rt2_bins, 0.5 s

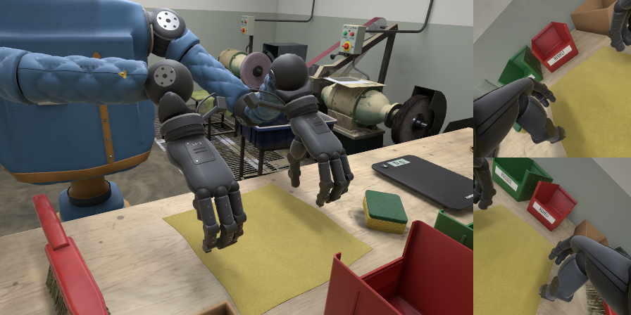R 640 135 58, 2 0 -100, 100 10 2, 55, tips 16 11 123, 27 83 124, 6 82 124, -16 83 121. L 618 343 58, 2 0 -100, -99 -10 -2, 55, tips 17 -11 124, 27 -83 125, 6 -82 124, -16 -83 121. Camera 1002 -42 360, -78 46 -42, 48 87 4

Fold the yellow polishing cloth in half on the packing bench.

0 130 128 100 128 127 128 110 128 128 128 128 128 128 128 128 128 128 128 128 130 131 101 128 128 128 108 128 128 128 128 128 128 128 128 128 128 128 128
